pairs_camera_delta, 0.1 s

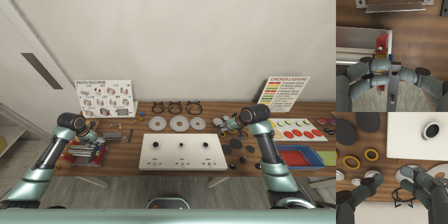R 330 99 661, -3 40 92, -99 9 -7, 24, tips 0 -21 146, 12 20 147, -12 20 147. L -406 191 661, -1 65 76, 100 5 -3, 10, tips 0 17 129, 12 -10 131, -12 -10 131. Base. Head 0 49. Camera 757, 0 -65 -76

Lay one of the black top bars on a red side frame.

R: position x=+0 y=+0 z=+0 grip=-1 thumb thumb_x=+0 thumb_y=+0 thumb_z=+0 index index_x=+0 index_y=+0 index_z=+0 middle middle_x=+0 middle_y=+0 middle_z=+0 | L: position x=-6 y=-5 z=+5 rotation rx=-0.8 ry=+0.2 rz=-0.2 grip=-10 thumb thumb_x=+0 thumb_y=-21 thumb_z=-15 index index_x=+0 index_y=+20 index_z=-13 middle middle_x=+0 middle_y=+17 middle_z=-11 | base forward=+0 left=+0 turn_left=+0.0 | head pan=+0.1 tilt=+0.0
